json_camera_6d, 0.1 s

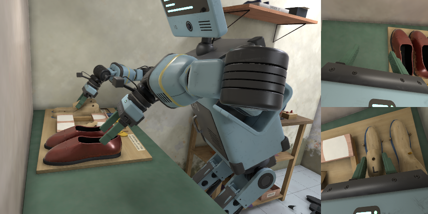R -433 -12 1185, -60 80 -1, -39 -29 87, 40. L -158 74 641, -72 69 2, -24 -28 93, 78. Base. Camera 423, 11 -96 -26
{"right": {"position": [-0.433, -0.012, 1.185], "rotation": [-0.692, -0.529, -0.492, -0.395, -0.294, 0.871], "gripper": 0.040}, "left": {"position": [-0.158, 0.074, 0.641], "rotation": [-0.649, -0.663, -0.372, -0.242, -0.284, 0.928], "gripper": 0.078}, "base": [0.000, 0.000, 0.000]}

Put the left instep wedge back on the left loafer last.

{"right": {"position": [-0.433, -0.004, 1.187], "rotation": [-0.692, -0.529, -0.492, -0.394, -0.295, 0.870], "gripper": 0.036}, "left": {"position": [-0.158, 0.074, 0.640], "rotation": [-0.649, -0.663, -0.372, -0.242, -0.284, 0.928], "gripper": 0.078}, "base": [0.000, 0.000, 0.000]}
